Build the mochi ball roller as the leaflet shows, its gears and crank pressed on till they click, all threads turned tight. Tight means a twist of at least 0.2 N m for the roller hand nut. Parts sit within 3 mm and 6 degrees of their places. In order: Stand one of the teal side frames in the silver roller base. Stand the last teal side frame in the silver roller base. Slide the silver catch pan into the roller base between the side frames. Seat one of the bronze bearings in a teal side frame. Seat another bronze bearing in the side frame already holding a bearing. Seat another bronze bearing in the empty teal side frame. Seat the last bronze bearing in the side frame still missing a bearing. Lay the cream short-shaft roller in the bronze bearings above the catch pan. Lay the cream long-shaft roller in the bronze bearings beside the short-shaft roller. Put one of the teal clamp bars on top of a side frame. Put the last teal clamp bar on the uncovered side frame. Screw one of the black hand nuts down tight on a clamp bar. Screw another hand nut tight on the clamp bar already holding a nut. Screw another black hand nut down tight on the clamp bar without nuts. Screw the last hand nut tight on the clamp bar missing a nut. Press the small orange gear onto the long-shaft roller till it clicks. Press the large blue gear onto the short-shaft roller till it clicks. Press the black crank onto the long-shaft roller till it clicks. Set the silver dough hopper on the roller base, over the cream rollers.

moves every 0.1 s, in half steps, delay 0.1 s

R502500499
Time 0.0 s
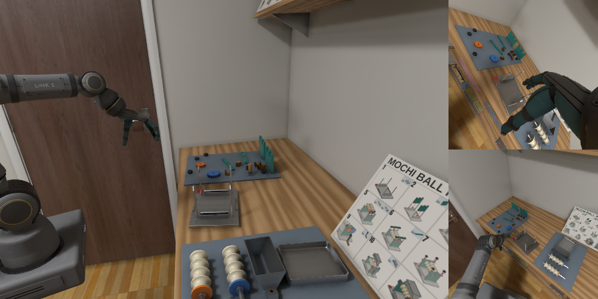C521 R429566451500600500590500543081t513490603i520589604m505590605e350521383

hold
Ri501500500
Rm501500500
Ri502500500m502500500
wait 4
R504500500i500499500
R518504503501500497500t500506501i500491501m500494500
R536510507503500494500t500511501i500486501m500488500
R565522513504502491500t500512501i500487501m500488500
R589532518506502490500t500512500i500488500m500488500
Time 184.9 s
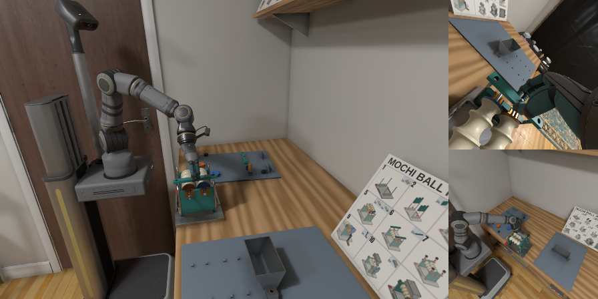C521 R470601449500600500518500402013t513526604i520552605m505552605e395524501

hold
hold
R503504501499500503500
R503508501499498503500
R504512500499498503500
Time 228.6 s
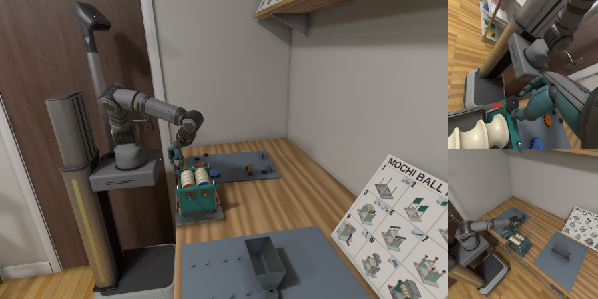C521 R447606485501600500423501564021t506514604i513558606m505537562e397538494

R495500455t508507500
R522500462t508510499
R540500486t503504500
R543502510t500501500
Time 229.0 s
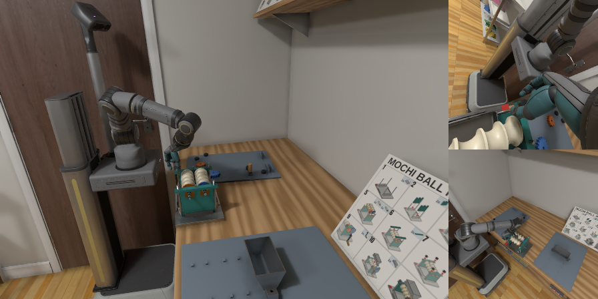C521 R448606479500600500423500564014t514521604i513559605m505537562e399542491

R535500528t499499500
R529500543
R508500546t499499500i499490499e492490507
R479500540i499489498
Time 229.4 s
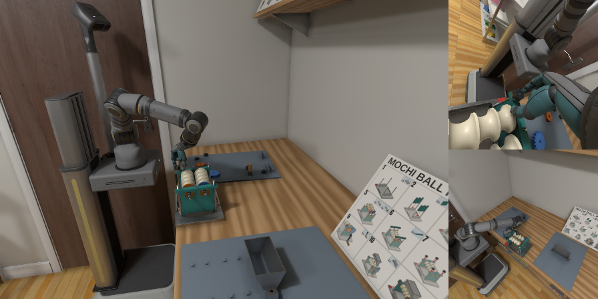C521 R453606485500600500423500564016t513520604i513561606m505537562e402542492

R461500516i500497499
R460500491i500501500
R467500471
R474500459
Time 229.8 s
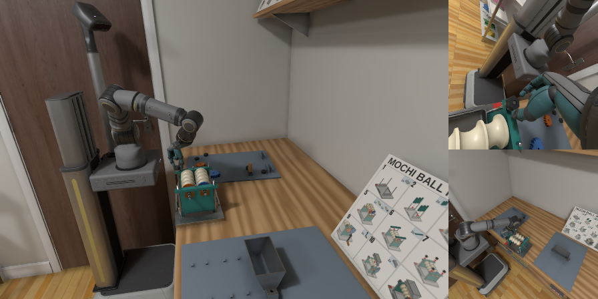C521 R447606485501600500423501564021t506514604i513559605m505537562e396539493

R497500455t508507500
R524500461t508510499
R540500486t503504499
R540500509t500501500
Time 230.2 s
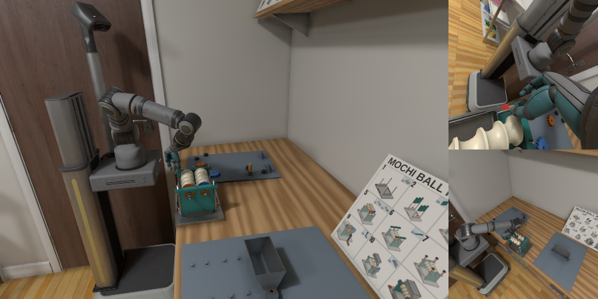C521 R449606479500600500423500564015t514521604i513559605m505537562e399543491

R533500529t499499500
R529500543
R508502546t499499500i499490499
R479502540i499489499
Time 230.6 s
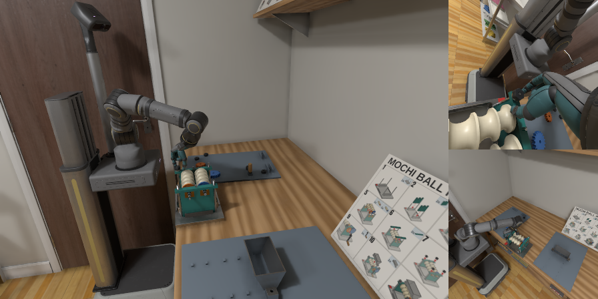C521 R453606485500600500423500564016t513520604i513561605m505537562e402542492

R461500516i500496500
R460498491i500501500
R467500471
R475500461
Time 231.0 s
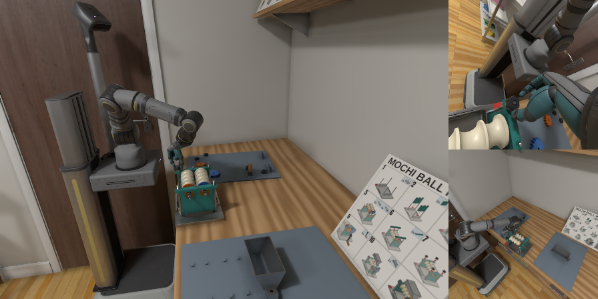C521 R447606485501600500423501564022t506513604i513559605m505537562e396539494

R497500455t508508500
R524500461t508510500
R539500484t503505500
R540500509t500501500
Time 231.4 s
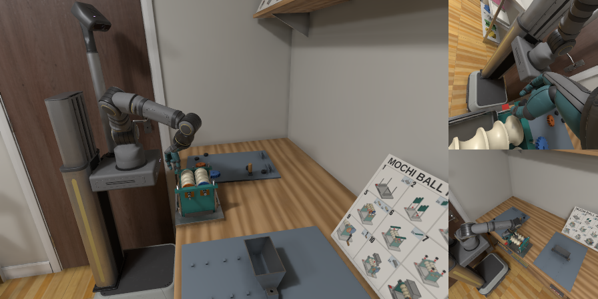C521 R448606479500600500423500564015t514521604i513559605m505537562e399542491

R534500531t498499500
R529500543i499496500
R508502546t499499500i499490499
R479500540i500489499e474478511
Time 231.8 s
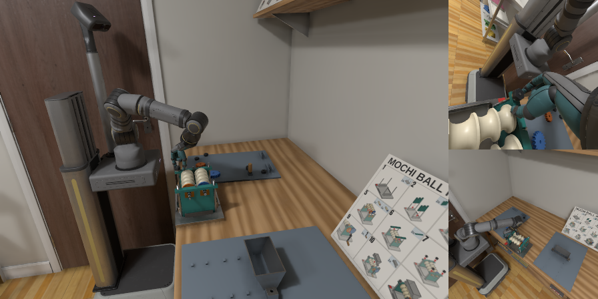C521 R453606485500600500423500564016t513520604i513561606m505537562e402542492

R462502518t499499500i500496499
R460500491i500501500
R467500471
R474500459t505503500
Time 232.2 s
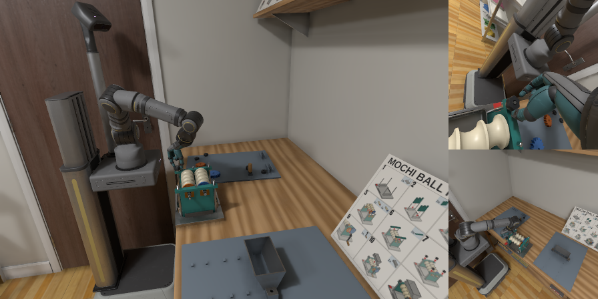C521 R447606485501600500423501564021t505514604i513558605m505537562e396539493

R497500455t509507500
R524500461t509510500
R540500486t503504500
R539500508t499501500
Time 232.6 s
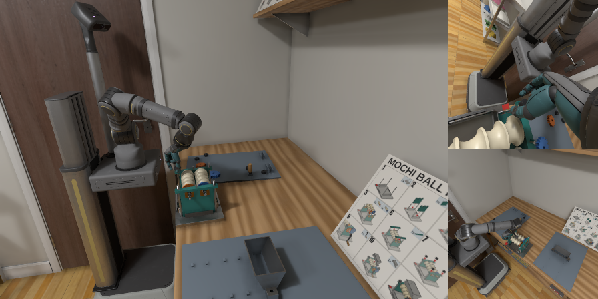C521 R448606479500600500423500564015t515521604i513559605m505537562e399543491

R525500516t498499500
hold
Ri499492499
R509500504i499489499
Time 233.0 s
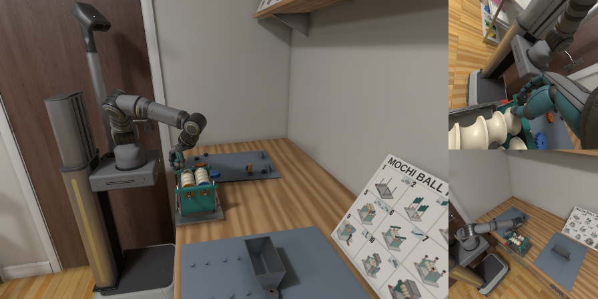C521 R451606480500600500423500564020t513520604i514568606m505537562e401543491

Ri499486499
Ri499485498
R508500502i499483498
R515500514i500481497
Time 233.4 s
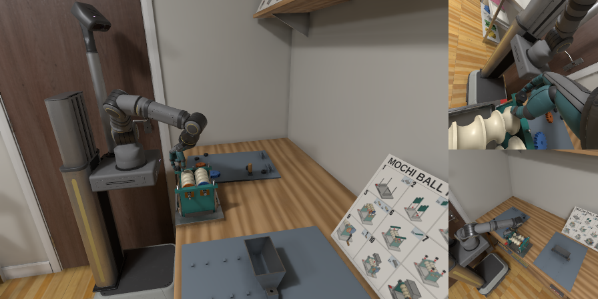C521 R451606481500600500423500564020t513520604i512568606m505537562e401543491

R518500527i501480497
R502502536i503479496
R476502535i502482496
R462502515t498499500
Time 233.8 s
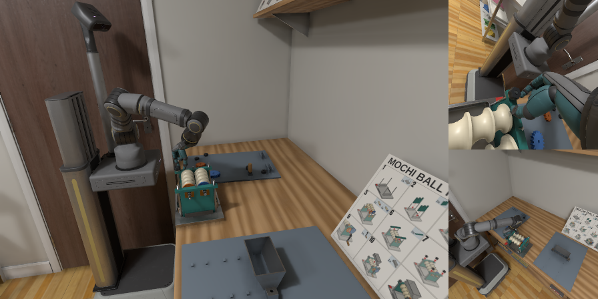C521 R451606486500600500423501564010t513520604i514549603m505537562e400541493

R461500492i499500500
R468500472i499510503
R475500461t504504500i498512503
R497500455t508507500i499510502
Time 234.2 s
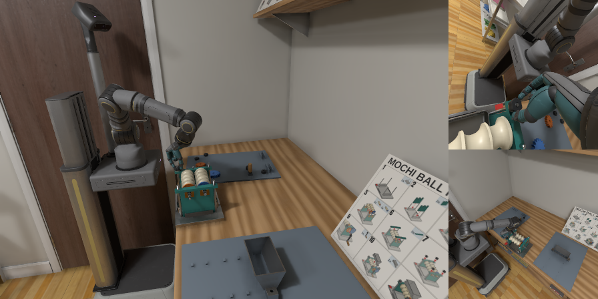C521 R446606483501600500423501564021t507512605i513554605m505537562e396539493

R521500460t509510500
R539500484t503504500
R541500511t500501500
R534500531t498499500
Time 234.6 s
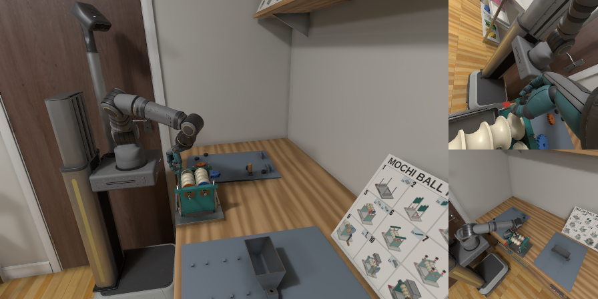C521 R449606479500600500423500564016t514521605i514563606m505537562e400543491

R529500543i499496499
R508502546i499490499
R479502540i500489499e473478509
R462502518t498498500i500496499
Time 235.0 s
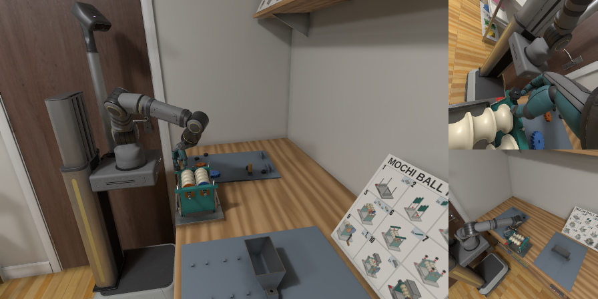C521 R451606486500600500423501564015t513520604i513558605m505537562e400541493

R460500491i500501500
R467500471
R475500461t505504500
R497500455t509507500
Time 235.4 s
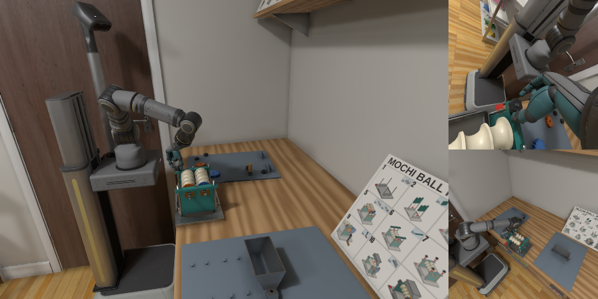C521 R445606483501600500423501564023t507512605i513559605m505537562e396539493

R524500461t509510500
R539500484t503504500
R541500511t499501500
R534500531t498499500
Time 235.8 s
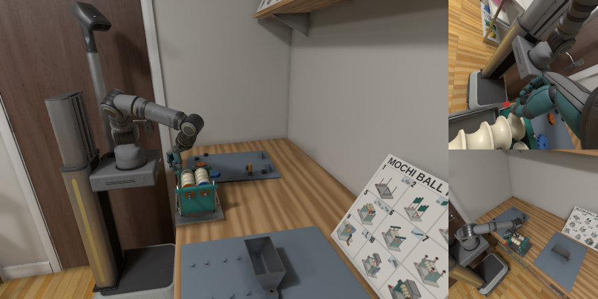C521 R449606479500600500423500564016t514521605i514563606m505537562e400543490

R529500543
R508500546i499490499
R481502539i499489499
R462502518t497497500i500496499
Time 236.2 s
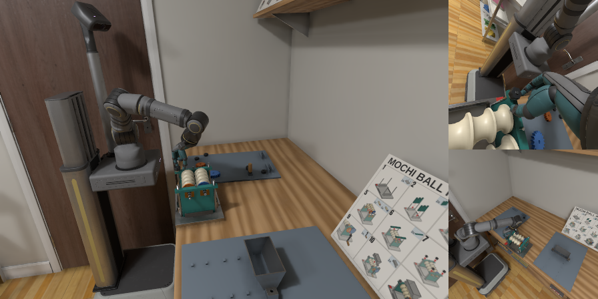C521 R451606486500600500423501564015t514520604i513558605m505537562e400541492

R460500491t499499500i500501500
R467500471
R475500461
R497500455t508507500
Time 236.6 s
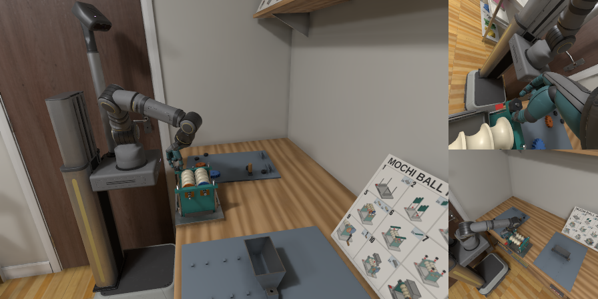C521 R445607483501600500423501564023t507512605i513559605m505537562e396539493

R524500461t508510499
R539500484t503505500
R541500511t500501500
R534500531
